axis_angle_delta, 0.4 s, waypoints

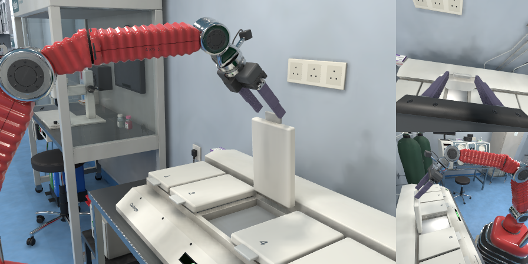R 654 417 325, 50 49 -71, 70 -71 0, 80. Camera 691 -587 526, -22 94 -26, 97 23 0

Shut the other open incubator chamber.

position: 1.2 1.2 -1.7; rotation: 0.66 -0.73 0.19 0.2; gripper: 7.0
